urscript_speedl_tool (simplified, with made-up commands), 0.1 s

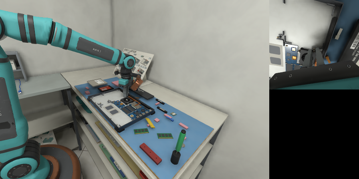R -39 385 714, 0 100 0, 42 0 91, 13. Camera 431, 2 43 90, 100 -5 0

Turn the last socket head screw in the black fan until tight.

speedl(in_tool([0.000, -0.002, 0.005, 0.02, 0.00, -2.10]), a=5)
rq_move(225)
